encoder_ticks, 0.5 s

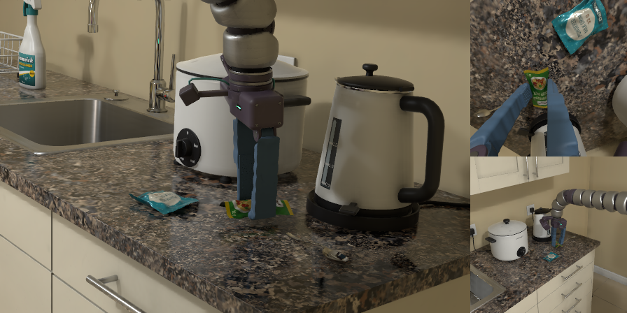R joints 48 32 1 0 2 27 16, 540 -564 27, 9 -5 -99, 91 42 6, 42. Torso joints 354. Camera -595 -626 383, 97 8 -24, 9 -99 6
2593,2409,2056,2043,2074,2355,2229,42,354

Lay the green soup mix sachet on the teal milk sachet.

2588,2391,2055,2058,2071,2352,2234,42,354
